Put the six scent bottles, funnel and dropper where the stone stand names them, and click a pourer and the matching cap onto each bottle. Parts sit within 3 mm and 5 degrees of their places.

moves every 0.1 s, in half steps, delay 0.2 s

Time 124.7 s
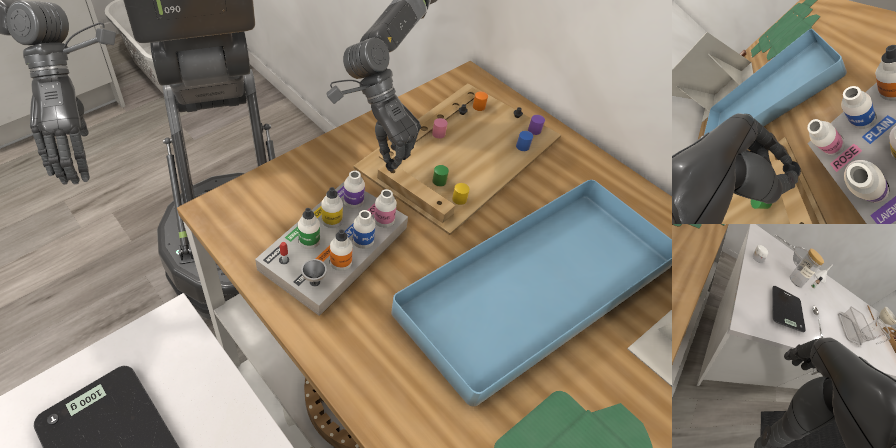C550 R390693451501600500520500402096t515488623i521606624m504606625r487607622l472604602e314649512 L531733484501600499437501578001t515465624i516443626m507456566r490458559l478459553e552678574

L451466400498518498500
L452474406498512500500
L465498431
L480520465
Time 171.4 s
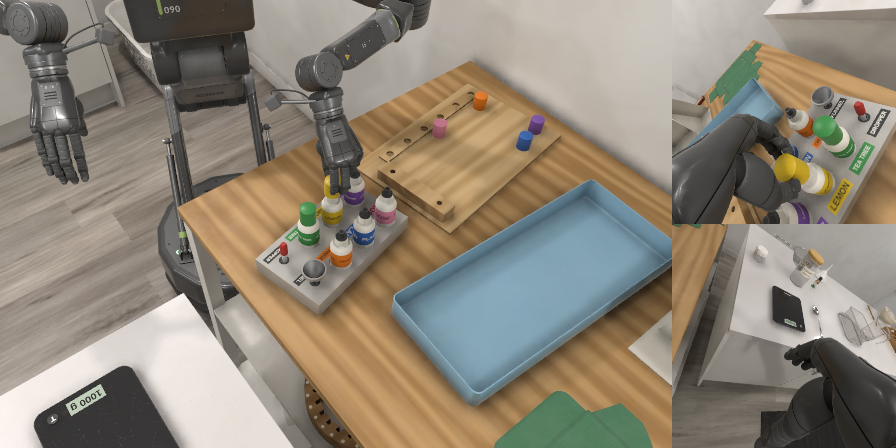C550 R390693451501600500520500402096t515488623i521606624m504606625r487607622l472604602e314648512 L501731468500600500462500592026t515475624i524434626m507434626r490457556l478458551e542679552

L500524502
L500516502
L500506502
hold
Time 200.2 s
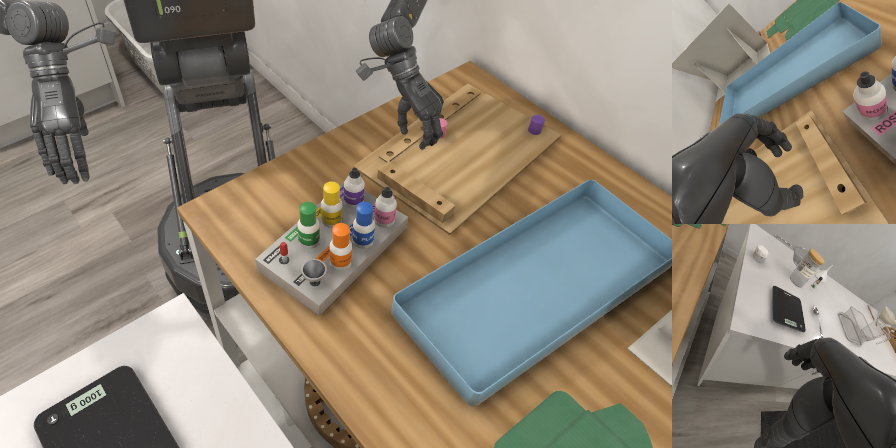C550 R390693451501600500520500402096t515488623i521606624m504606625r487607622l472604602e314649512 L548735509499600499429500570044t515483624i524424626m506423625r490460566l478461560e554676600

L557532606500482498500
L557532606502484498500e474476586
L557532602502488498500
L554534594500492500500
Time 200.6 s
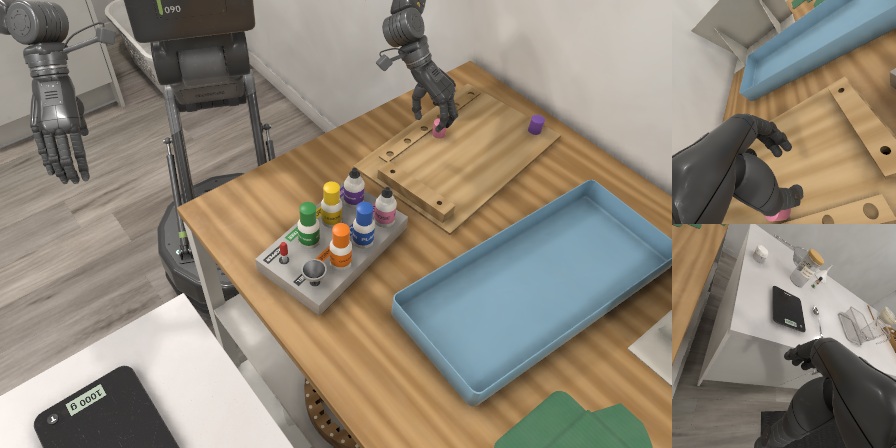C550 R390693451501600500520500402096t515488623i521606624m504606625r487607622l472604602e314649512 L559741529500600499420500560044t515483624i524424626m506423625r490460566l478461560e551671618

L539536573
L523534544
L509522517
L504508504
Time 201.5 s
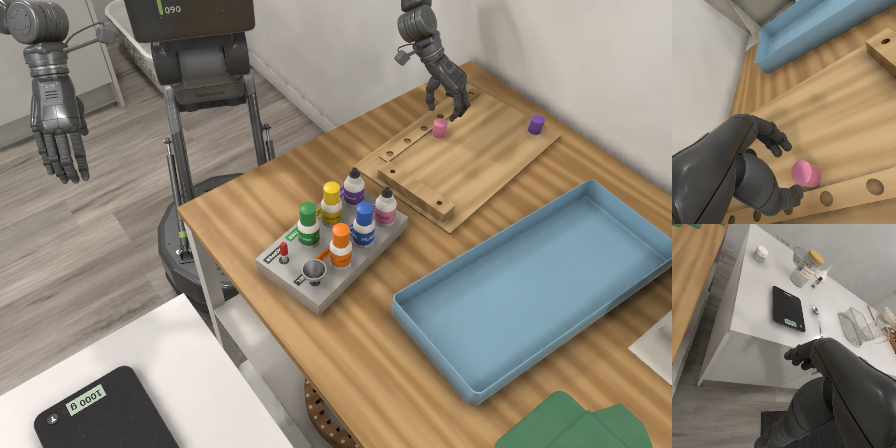C550 R390692451501600500520500402096t515488623i521606624m504606625r487607622l472604602e314649512 L570750547500600500417500556044t515483624i524424626m506423625r490460566l478461560e546666632

L496498496
hold
hold
hold
L498518500
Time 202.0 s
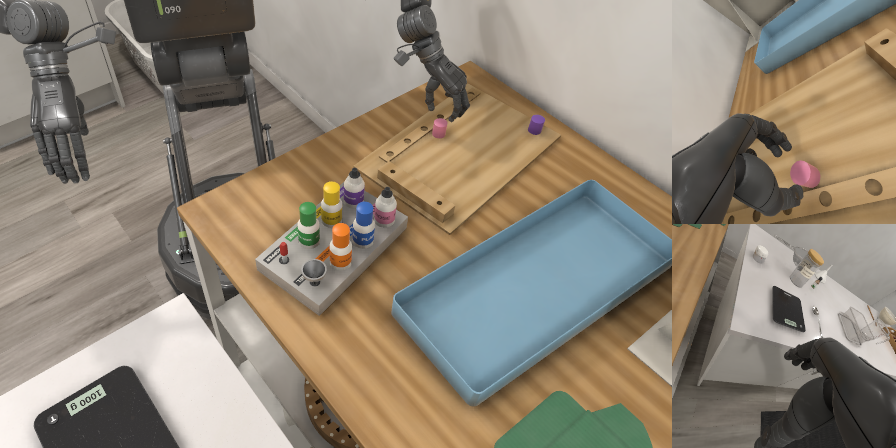C550 R390692451501600500520500402096t515488623i521606624m504606625r487607622l472604602e314649512 L569750547500600500417500556044t515483624i524424626m506423625r490460566l478461560e546666632

L500540500
L500550500
L500544498t500498500i500504499m500502500
L498530498t500492500i500509500m500508500
L498518500t500488500i500512500m500512500
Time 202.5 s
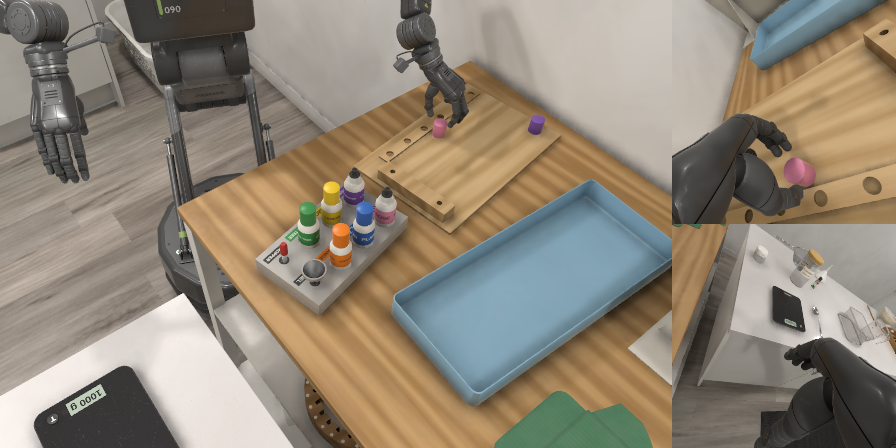C550 R390692451501600500520500402096t515488623i521606624m504606625r487607622l472604602e314649512 L570757547500600500417500556044t515483624i524424626m506423625r490460566l478461560e547667629

L498508500t500489500i500512500m500512500
Li500503500m500510500
L498500500502498500500t500497499i499502499m500499499l501500499
Lt501492497i499503498m500500498r500500497l501500497
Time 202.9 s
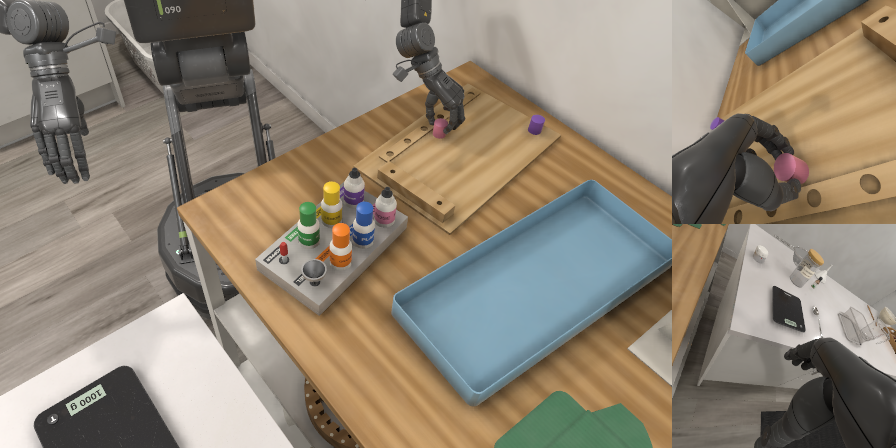C550 R390692451501600500520500402096t515488623i521606624m504606625r487607622l472604602e314649512 L570761547500600499417500556027t515476625i524434626m506433626r490460566l478461560e548668626

hold
L498496498t501490498i499507499m500505499r500500497
L494476494r500500497l501500497
L489452483
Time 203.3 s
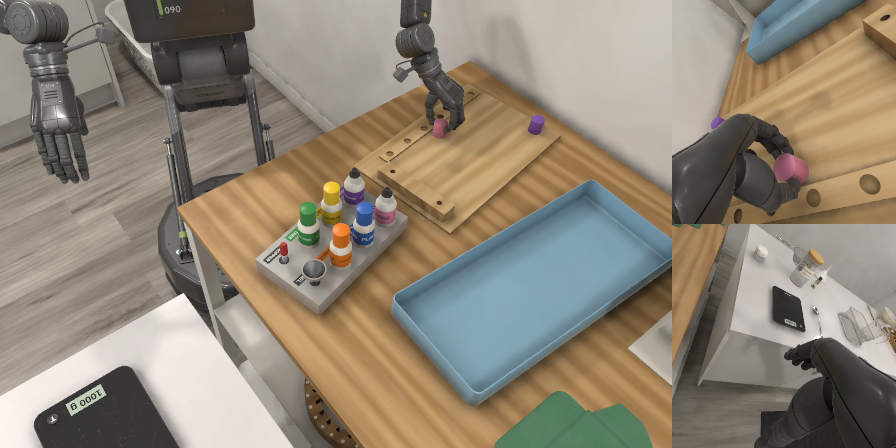C550 R390693451501600500520500402096t515488623i521606624m504606625r487607622l472604602e314649512 L570761547500600500417500555027t515475624i524433625m506432625r491460564l479461557e549669626

L477436456500502498500m500504499r500500497
L461436429500506500500r500500497l500500498
L452442410500508500500
L451446404500512500500
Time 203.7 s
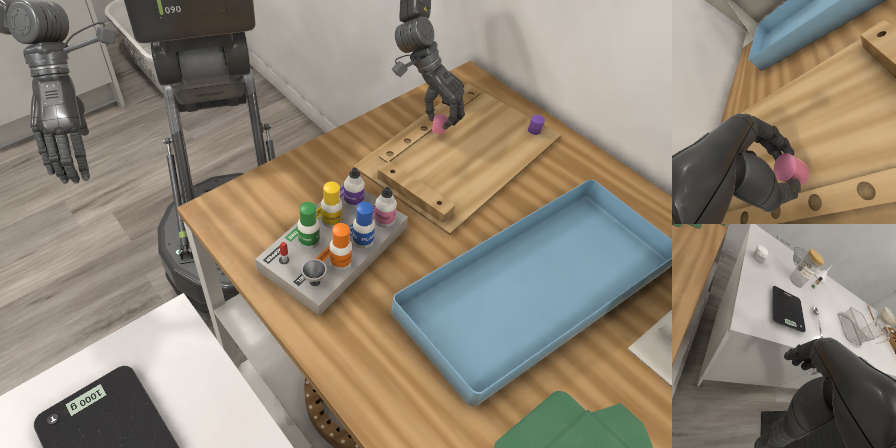C550 R390692451501600500520500402096t515488623i521606624m504606625r487607622l472604602e314649512 L568754544500600500417500556026t515476624i524434626m506434625r491460560l480461555e548668627

L449452402500514500500r499499498l500499499
L449456400500516500500
L447458400500518500500
L447458400500520500500r500499499l500499499
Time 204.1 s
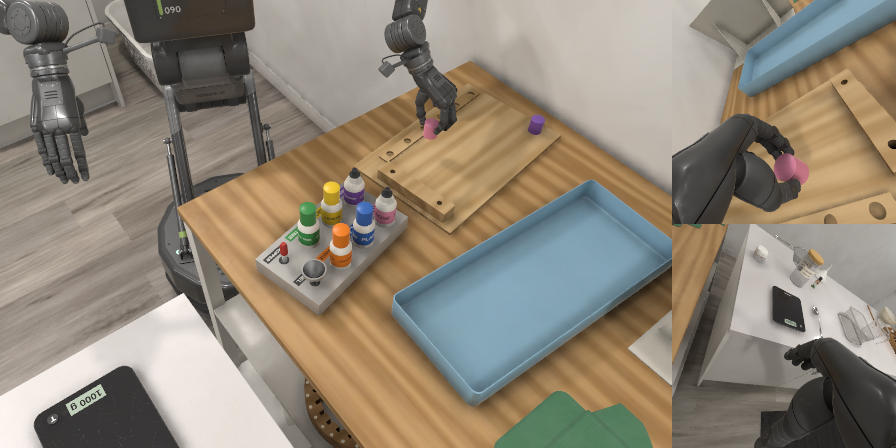C550 R390693451501600500520500402096t515488623i521606624m504606625r487607622l472604602e314649512 L559744526500600500421500561026t515475624i524434626m506433625r491460558l479461553e552672616

L447460402500520500500
L447460400498520500500e503508406
L447462400498520500500r500498499l500499499e497504404
L449458400498520498500
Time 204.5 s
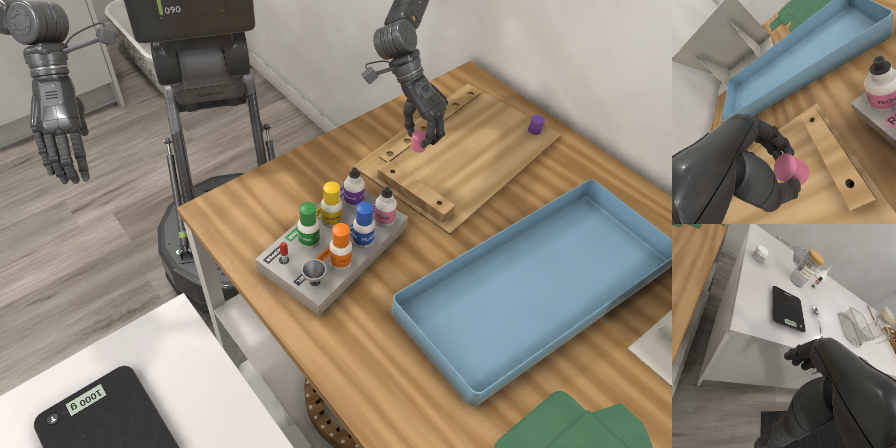C550 R390693451501600500520500402096t515488623i521606624m504606625r487607622l472604602e314649512 L549736506500600500430500571026t515475624i524434626m506433625r490459557l478459552e554677599

L447462402500518500500
L449460402500514500500
L447464404500510500500
L452472410498506500500
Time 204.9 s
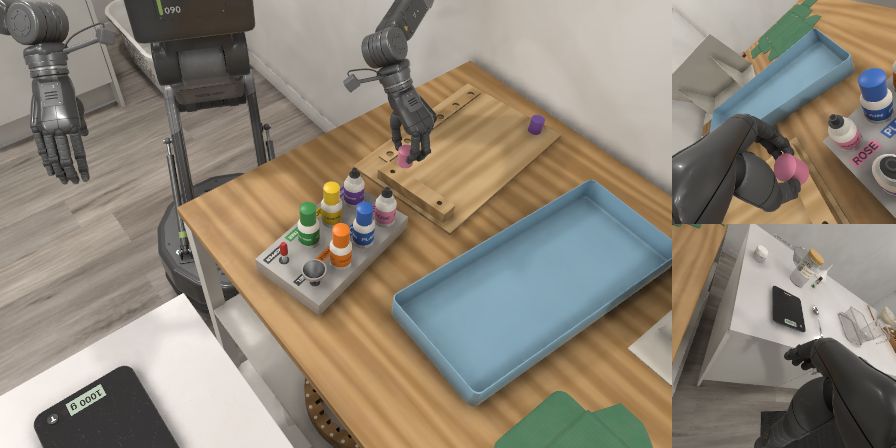C550 R390693451501600500520500402096t515488623i521606624m504606625r487607622l472604602e314649512 L539729487500600500439500579026t515475624i524434626m506433625r490457556l478458551e553678581

L464494435498504500500
L480516467
L492518493
L498508500
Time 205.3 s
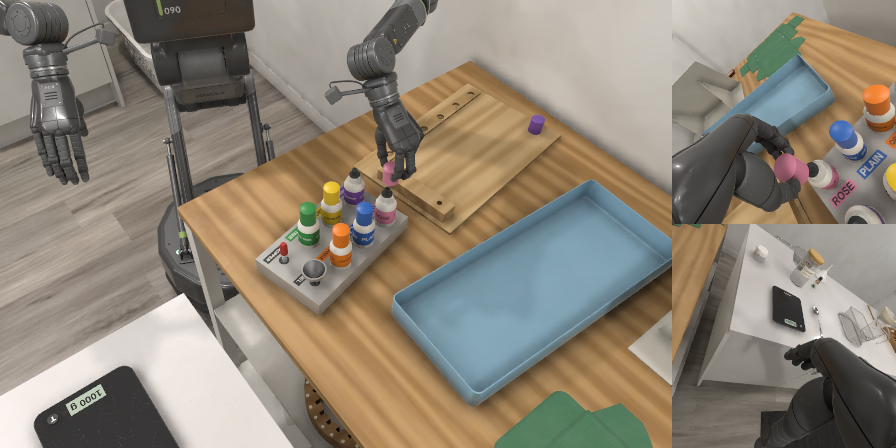C550 R390693451501600500520500402096t515488623i521606624m504606625r487607622l472604602e314649512 L530725470500600500444500583026t515475624i524434626m506433625r490457556l478458551e548678563

hold
L500498502
hold
L500502502498500502500
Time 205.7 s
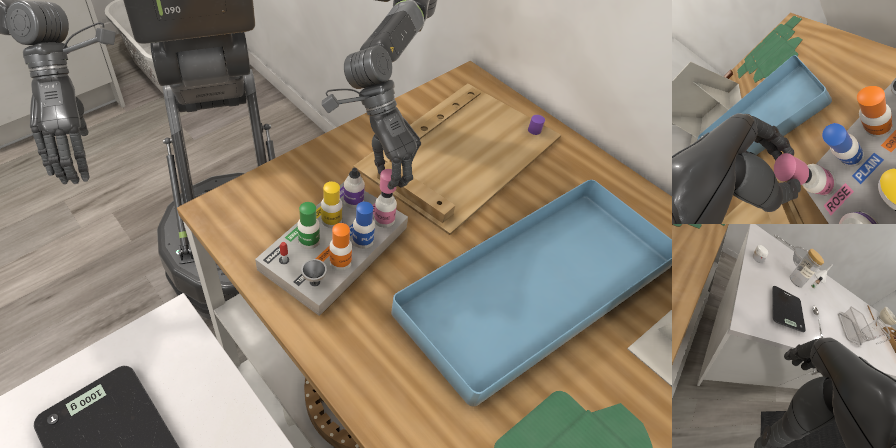C550 R390693451501600500520500402096t515488623i521606624m504606625r487607622l472604602e314649512 L529727468500600500444500583026t515475624i524434626m506433625r490457556l478458551e547679562

L502510502498500506500
L502518502498500506500
L502520502
L500518500
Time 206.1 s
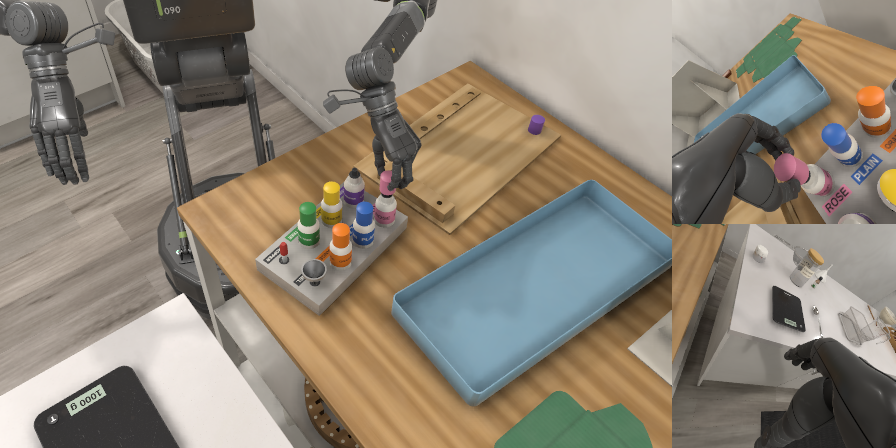C550 R390693451501600500520500402096t515488623i521606624m504606625r487607622l472604602e314649512 L529729468498600499444500583026t515475624i524434626m506433625r490457556l478458551e547680563

L500516502
L498518502
L498524502
L498522502t502491498
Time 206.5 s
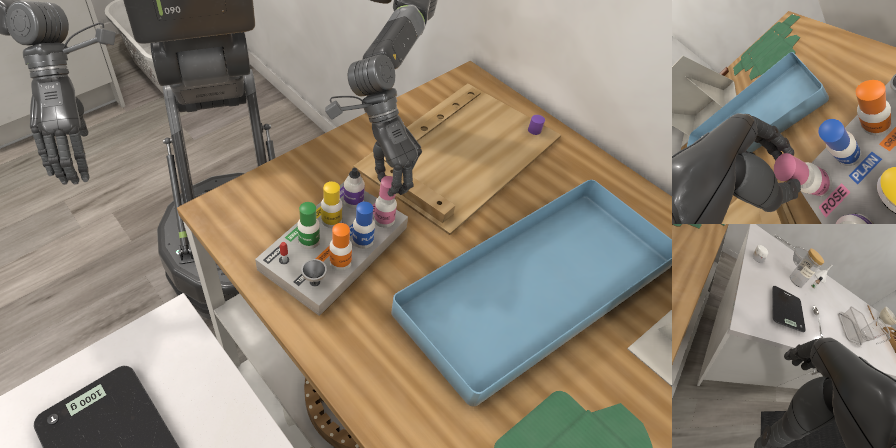C550 R390693451501600500520500402096t515488623i521606624m504606625r487607622l472604602e314649512 L530733468497600499444499583026t515475624i524434626m506433625r490457556l478458551e547681563

L500512502
L500502502
hold
hold
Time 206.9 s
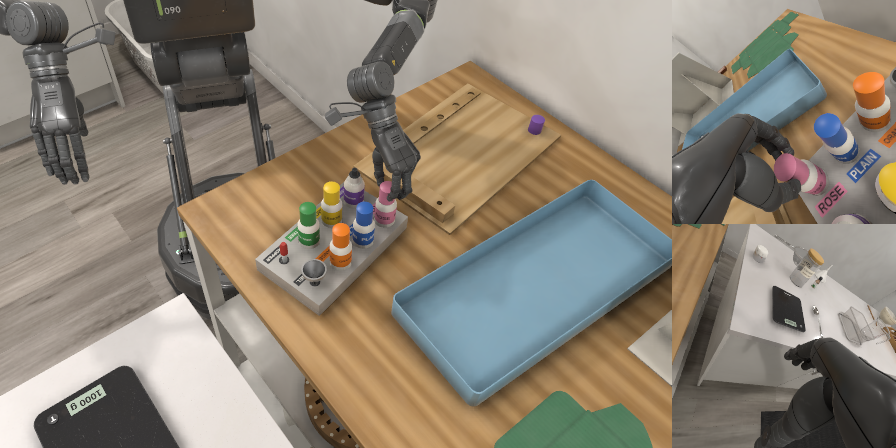C550 R390693451501600500520500402096t515488623i521606624m504606625r487607622l472604602e314649512 L530736468497600498444500583026t516476624i524434626m506434625r490457556l478458551e547683563

L500510502t502479495i499511497m499508497r499500501l501501501e500498500
L498520502t504465486i498518493m499515493r500500502l501501502e500500500
L500532502t506455479i497523491m499520491r500500501l500500501
L500542502m500519491
L502546502t505456479i496523491r500500499l500499499
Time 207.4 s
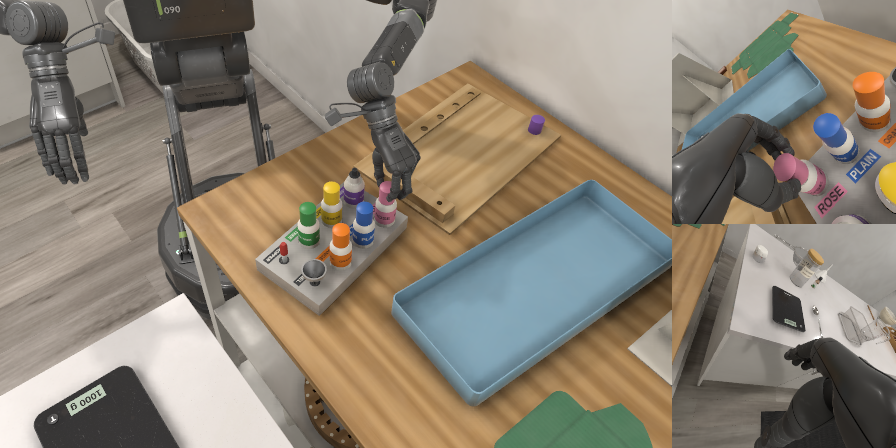C550 R389693451501600500520500402096t515488623i521606624m504606625r487607622l472604602e314649512 L529737468497600498444500583024t515475624i524435626m506435624r490457557l479459552e547682563

L500548504
L500548504
hold
hold
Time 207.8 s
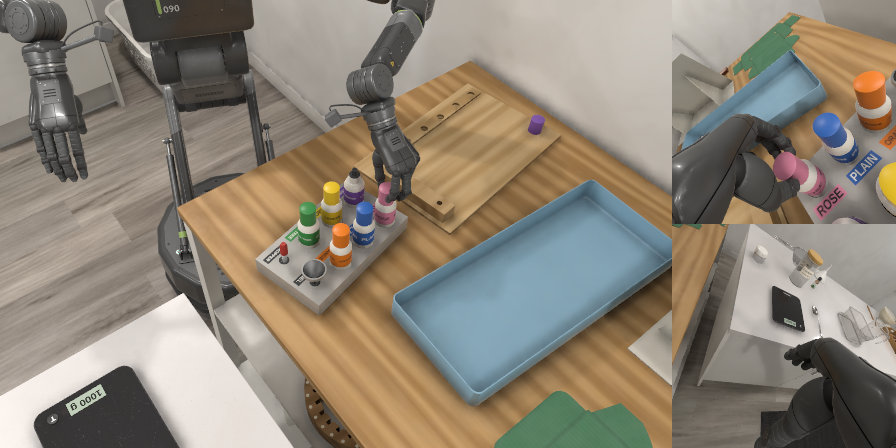C550 R389692452501600500520499402096t515488623i521606624m504606625r487607622l472604602e314649512 L530738468498600496444502582023t514474624i527437625m507436623r490457557l478458551e547683563

hold
L498522504
L498506504t507466487i495516495m498514495
L498500502t502488497i498506498m499505498
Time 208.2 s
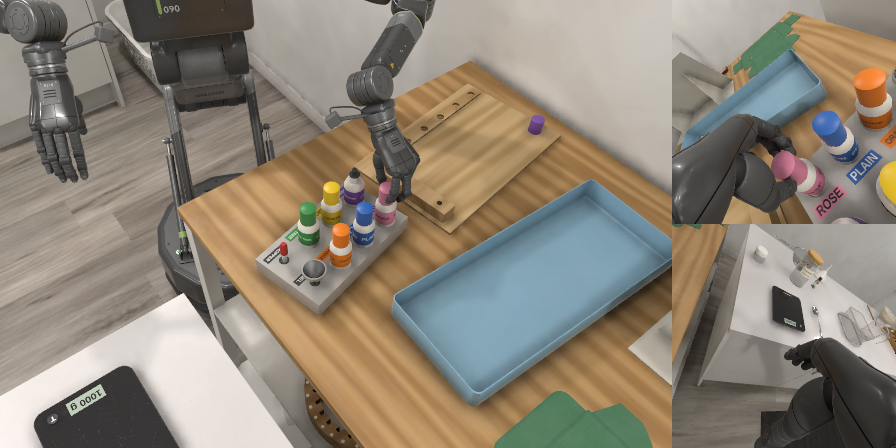C550 R389692452501600500520500402096t515488623i521606624m504606625r487607622l472604602e314649512 L530739468498600496443502582021t511473624i527437625m507436623r490458557l478458551e547684563

L498496502t500501500i500499500m500500499
L500496502t501501500m501499500
L500490504t501499500m501500500
L500468504t501499500m501500500
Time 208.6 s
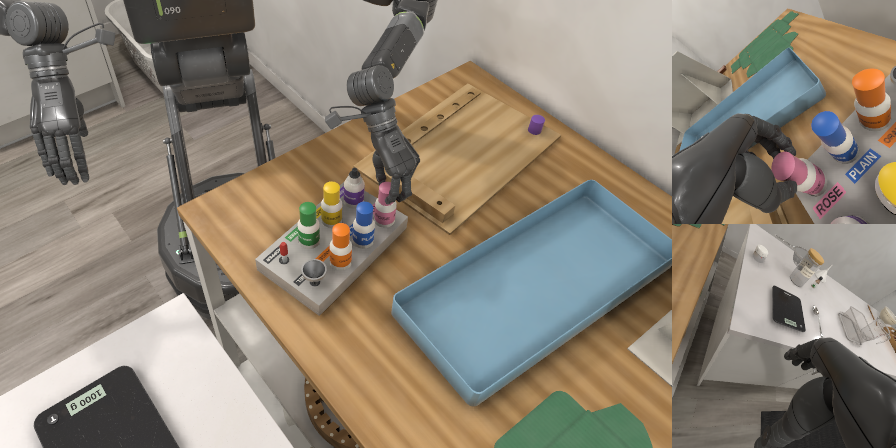C550 R390693451501600500520500402096t515488623i521606624m504606625r487607622l472604602e314649512 L529738468497600498444500583024t511475624i527436625m506436623r490458557l478458551e547683563

L504442506t500502500i500497500m500496500
L527424522t502508500i500488500m500488501r500501504l500500502
L553428544500498500500t503510500i497487500m499487501l500502505
L580454566500494500500t503506500i497491500m499492501l500501503e527472574
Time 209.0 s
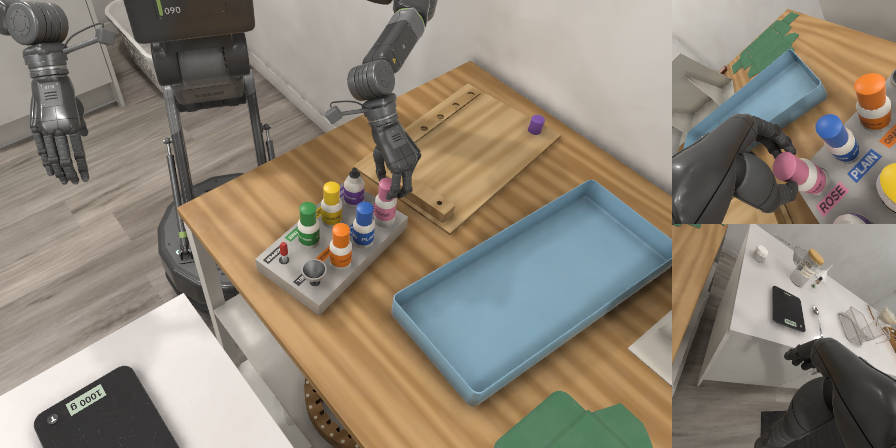C550 R390693451501600500520500402096t515488623i521606624m504606625r487607622l472604602e314649512 L530733468497600499444499583027t511477624i527434625m508434624r490458557l478458551e548682563

L591482576500492500500t502501500i497498500m499499501r500503504l501502505
L597506581500488500500t501498500i499501500r500502504
L597516579500486500500
L595522579502484500500r500500502l500500502
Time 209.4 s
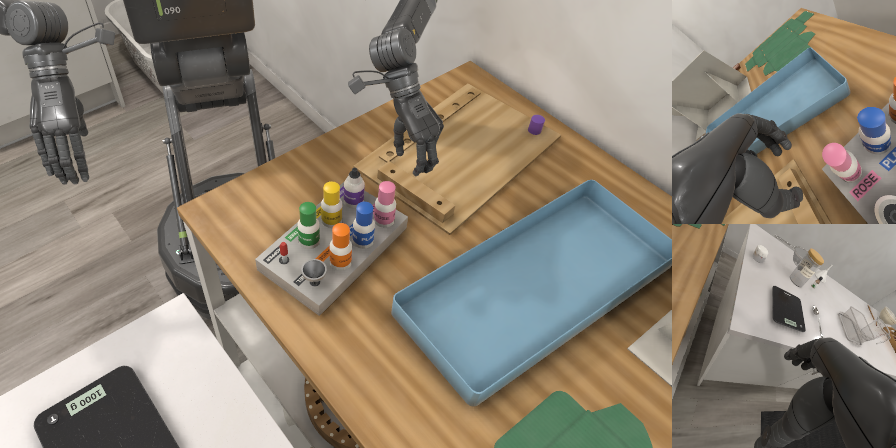C550 R390693451501600500520500402096t515488623i521606624m504606625r487607622l472604602e314649512 L543724479497600498441500581047t514485624i524422625m506422625r490459561l478460555e552677576

L595524579502482498500
L595524579502480498500r500499501
L595524579500478498500r500499501
L595524579500478498500
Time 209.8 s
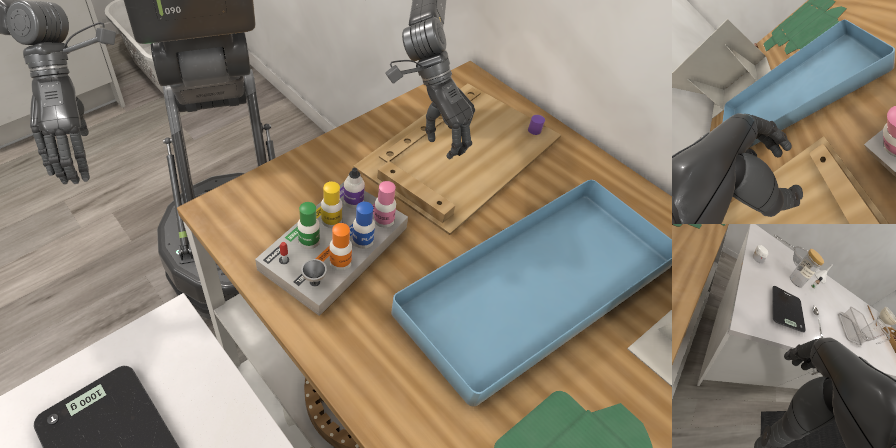C550 R390693451501600500520500402096t515488623i521606624m504606625r487607622l472604602e314649512 L562728494497600499433499574044t515483624i524423625m506424626r490461565l479461559e554677592

L595522579500478498500
L593522577502478498500
L595522577502476498500
L595524577502478498500
